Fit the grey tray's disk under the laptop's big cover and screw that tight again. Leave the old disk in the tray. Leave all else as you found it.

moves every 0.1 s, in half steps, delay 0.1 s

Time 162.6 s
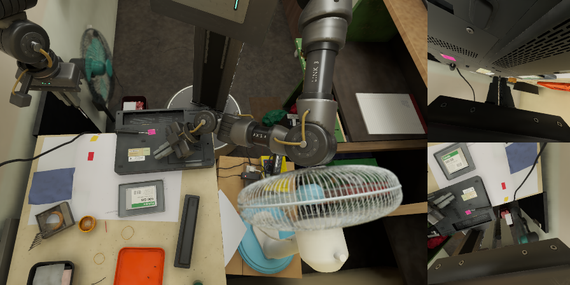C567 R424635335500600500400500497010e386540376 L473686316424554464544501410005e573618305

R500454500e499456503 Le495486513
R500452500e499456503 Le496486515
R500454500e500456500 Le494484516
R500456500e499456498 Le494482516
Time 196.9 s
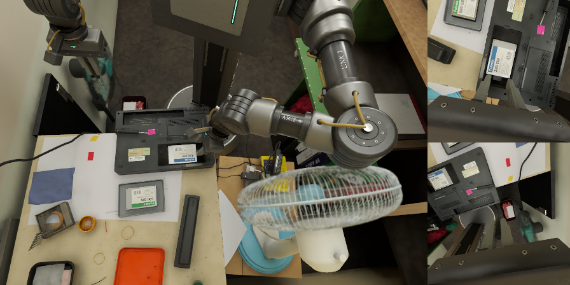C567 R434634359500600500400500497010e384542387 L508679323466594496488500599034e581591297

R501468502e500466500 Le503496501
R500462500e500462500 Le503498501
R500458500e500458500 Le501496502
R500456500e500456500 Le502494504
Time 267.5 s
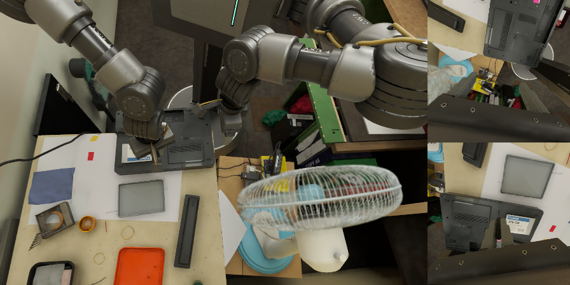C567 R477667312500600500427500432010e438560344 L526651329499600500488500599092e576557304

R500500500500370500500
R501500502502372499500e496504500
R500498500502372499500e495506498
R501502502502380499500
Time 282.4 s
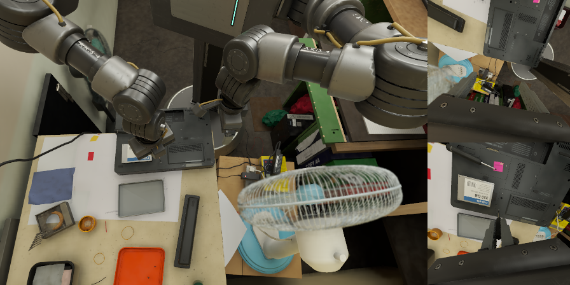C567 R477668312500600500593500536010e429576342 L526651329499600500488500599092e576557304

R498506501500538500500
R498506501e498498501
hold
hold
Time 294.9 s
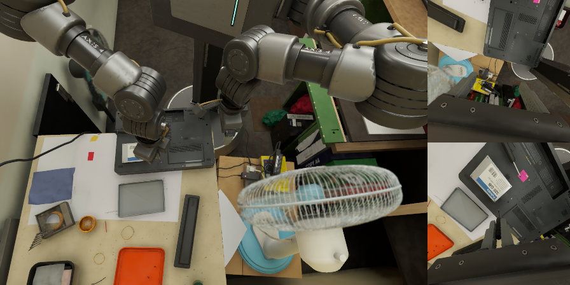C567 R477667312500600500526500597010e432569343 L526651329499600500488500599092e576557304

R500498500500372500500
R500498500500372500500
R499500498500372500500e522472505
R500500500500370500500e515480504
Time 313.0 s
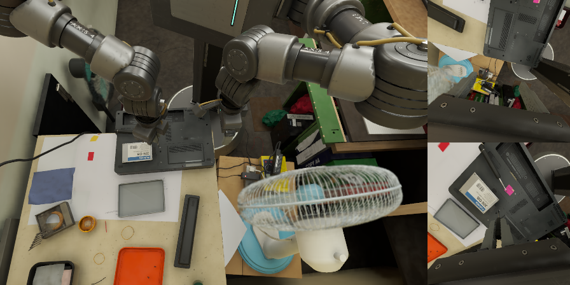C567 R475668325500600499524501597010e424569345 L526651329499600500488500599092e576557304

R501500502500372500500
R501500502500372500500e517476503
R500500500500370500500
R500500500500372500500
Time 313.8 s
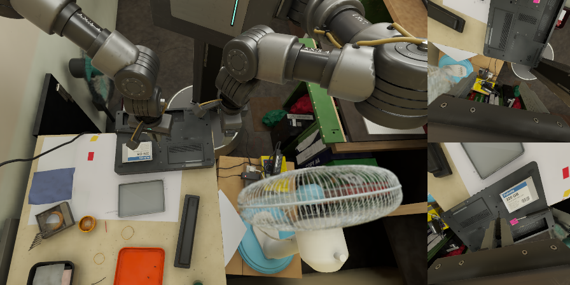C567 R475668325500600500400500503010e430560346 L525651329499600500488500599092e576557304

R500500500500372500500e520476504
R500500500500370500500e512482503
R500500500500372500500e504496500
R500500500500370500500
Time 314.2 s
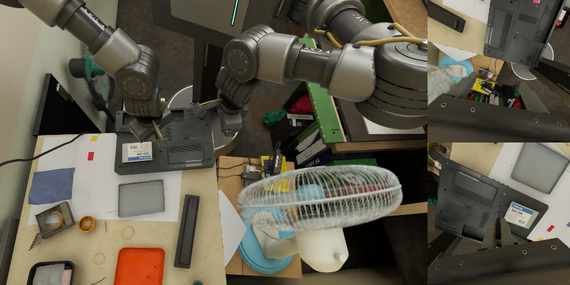C567 R475668325500600499444499417010e433556347 L526651329499600500488500599092e576557304

R500500500500370500500e498502501
R501500502501374502500
R501500502501380502500e499502498
R498504501500422500500e492510497
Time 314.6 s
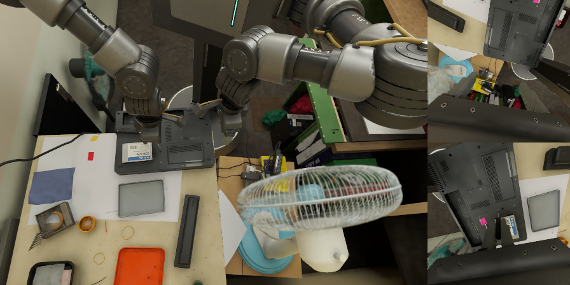C567 R475668325500600499519500402010e434556347 L525651329499600500488500599092e576557304

R498506501500468500500e485518496
R498508501
hold
hold
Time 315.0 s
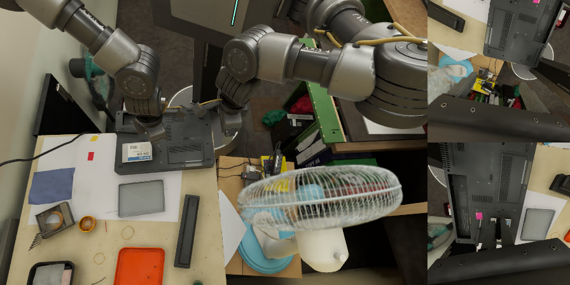C567 R475668325500600499543499410010e432558346 L526651329499600500488500599092e576557304

R500508500500534500500
R500508500500566500500
R498508501502584499500
R498508501501584497500
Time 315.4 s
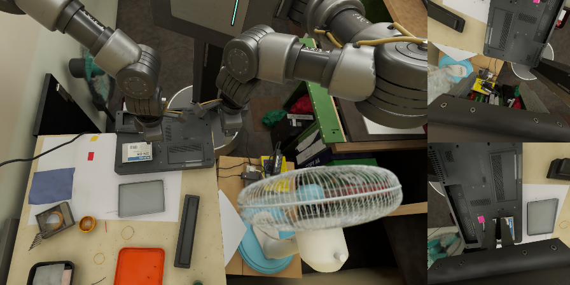C567 R475668325499600499516499401010e431559346 L526651329499600500488500599092e576557304

R498508501499586498500
R500508500500580500500e494514496
R500508500500554500500
hold
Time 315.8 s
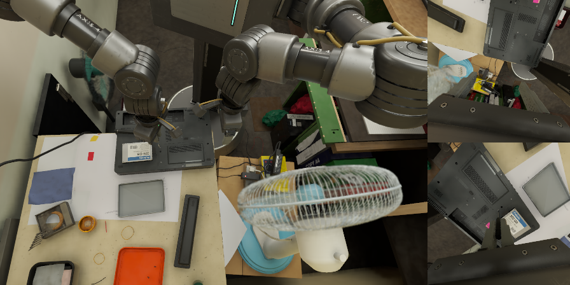C567 R475668325500600499460499408010e429562346 L526651329499600500488500599092e576557304

hold
hold
R500508500502526499500
R500508500502550499500
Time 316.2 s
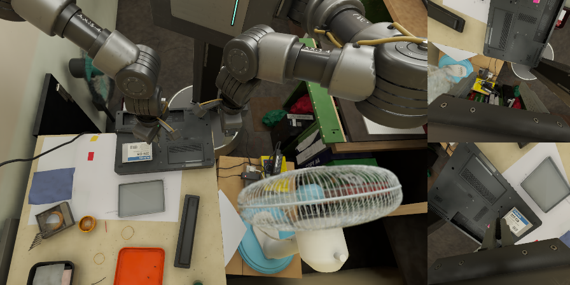C567 R475668325499600499457499410010e429562346 L526651329499600500488500599092e576557304

R498508501502564499500
R496506500499566498500
R496506500499564498500
R497506497500566500500
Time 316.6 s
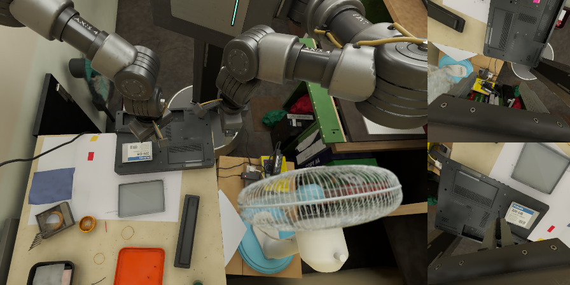C567 R475668325501600499420500439010e426565345 L526651329499600500488500599092e576557304

R498506496501566502500
R500506496501566502500e505510496
R501506497498564501500
R500506500498564501500
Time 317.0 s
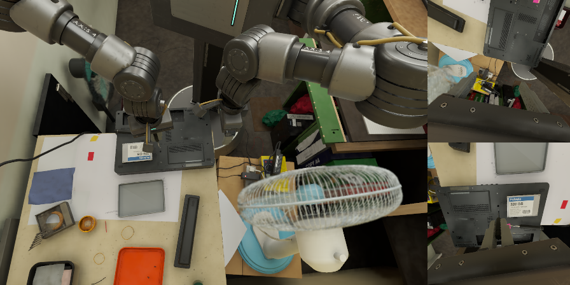C567 R475668325500600500403500475010e426567345 L526651329499600500488500599092e576557304

R500506500498564501500
R497506499500562500500
R497506499499542498500
hold
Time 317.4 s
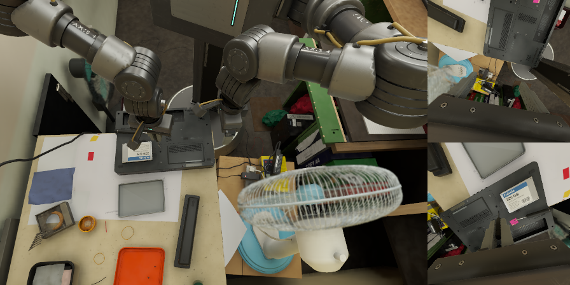C567 R475668325500600500402500519010e424569345 L526651329499600500488500599092e576557304

hold
hold
R499506498501544502500
R499506498500586500500e497516497
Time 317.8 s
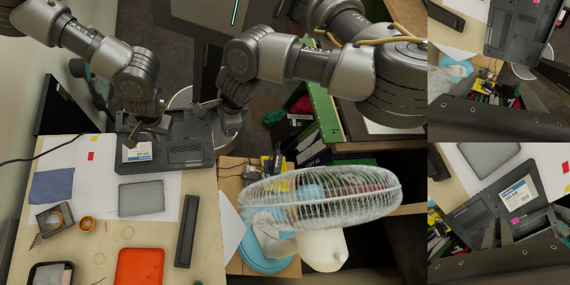C567 R475668325500600500402500522010e424569345 L526651329499600500488500599092e576557304

R497506499498610501500
R498506501498612501500
R497506499500614500500
R497506499500614500500e495518498
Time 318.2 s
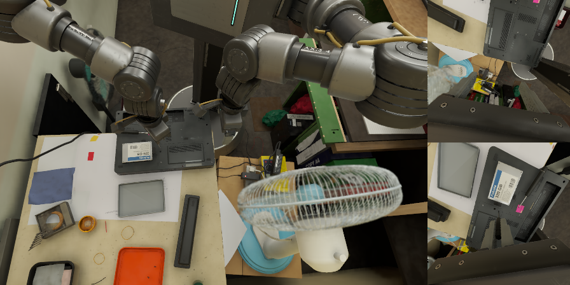C567 R475668325500600499451501587010e422574344 L526651329499600500488500599092e576557304

R497506499500614500500e502502499
R500506500498614501500e506494499
R500506500500612500500
R500506500500614500500e501512497
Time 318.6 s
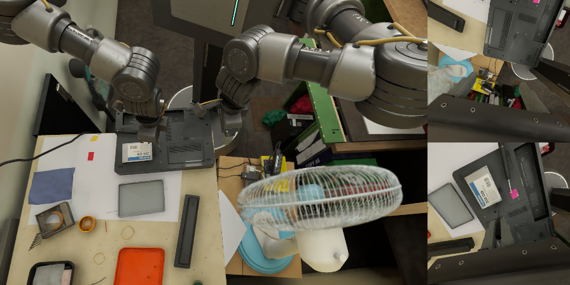C567 R475668325500600499517501599010e422574344 L526651329499600500488500599092e576557304

R497506499500614500500e502498499
R497506499500614500500e502498499
R500506500500612500500
R500506500500606500500e501516497
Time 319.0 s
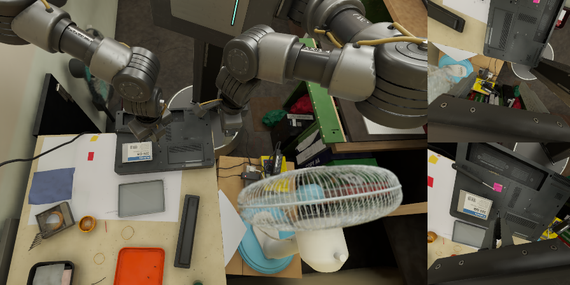C567 R475668325500600500587500550010e422575344 L526651329499600500488500599092e576557304

R499506498500570500500
R497506499500530500500
hold
hold
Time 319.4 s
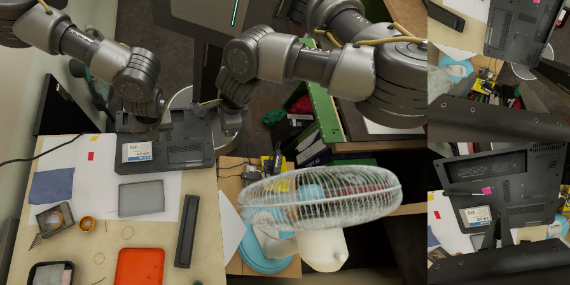C567 R475668325500600500598500521010e422575344 L526651329499600500488500599092e576557304

hold
R499502498
R500498500500492500500
R500498500498452501500
R500498500498406501500
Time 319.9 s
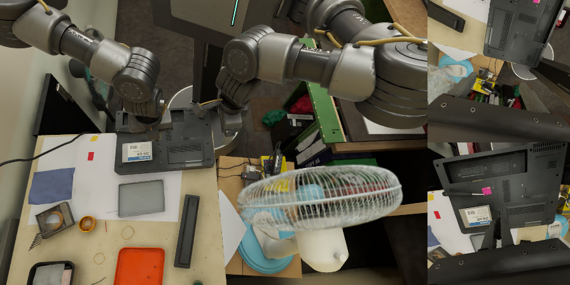C567 R475668325500600500597500526010e422575344 L526651329499600500488500599092e576557304

R500498500501376502500e513476501
R500500500501372502500
R500500500501372502500
R500500500500372500500e510478502
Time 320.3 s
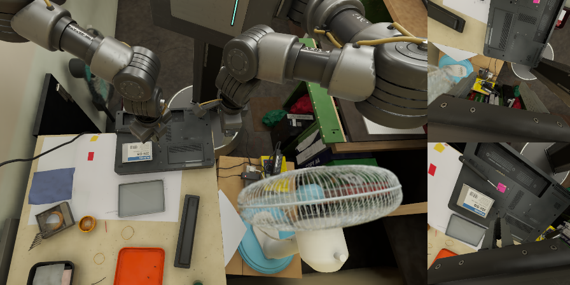C567 R475668325500600500555500583010e423572344 L526651329499600500488500599092e576557304

R498500501500372500500
R500500500500370500500
R502500499500372500500e512478503
R500500500500372500500
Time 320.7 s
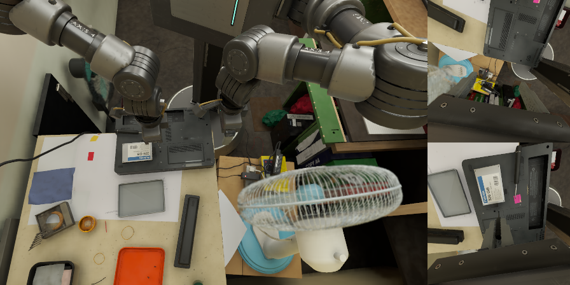C567 R475668325500600500459500591010e426566345 L526651329499600500488500599092e576557304

R500500500500372500500
R500500500500372500500e517476503
R500500500500372500500
R500498500498370501500
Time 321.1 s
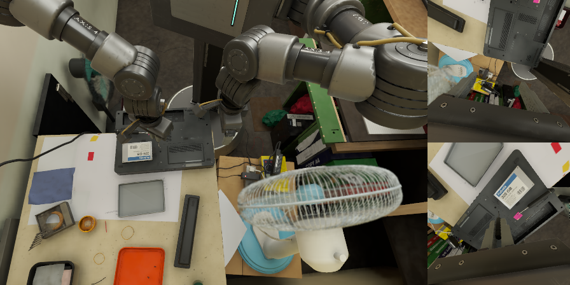C567 R475668325500600500403500525010e429562346 L526651329499600500488500599092e576557304

R500498500498370501500
R500500500501372502500e521476504
R500500500501370502500
R500500500500372500500
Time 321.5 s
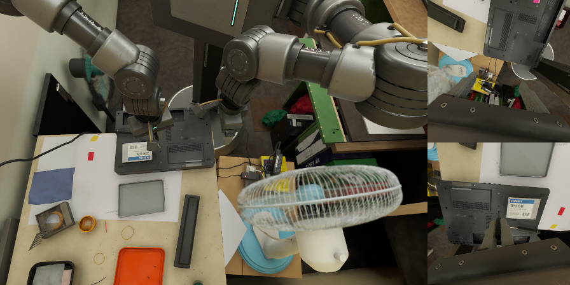C567 R475668325500600500420499439010e433557346 L525651329499600500488500599092e576557304

R500500500500374500500e503496501
R501500502500372500500
R500500500501372502500e502500499
R500500500501380502500e497504499
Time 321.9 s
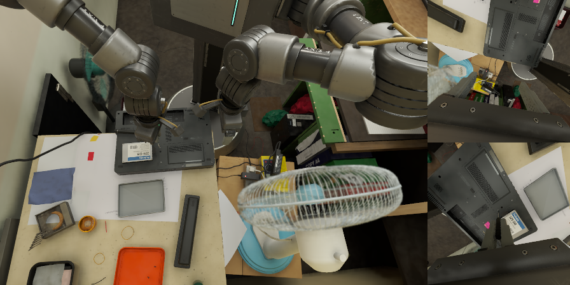C567 R475668325500600499486499401010e433556347 L526651329499600500488500599092e576557304

R500504500501420502500
R501508502500468500500
hold
hold
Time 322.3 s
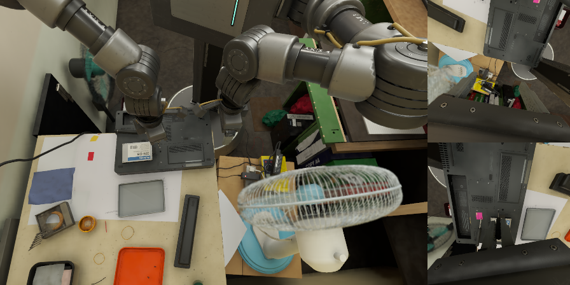C567 R475668325499600499542499409010e433557346 L526651329499600500488500599092e576557304

hold
R500508500502550499500
R501508502501600497500
R501508502501628497500
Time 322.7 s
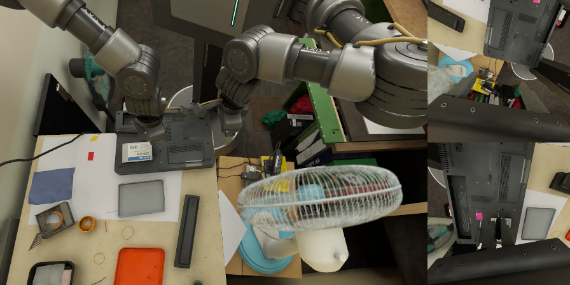C567 R475668325499600499533499405010e433557346 L526651329499600500488500599092e576557304

R501508502501630497500e482526495
R500508500501632497500e485524496
R500506500500630500500
R497506499500632500500
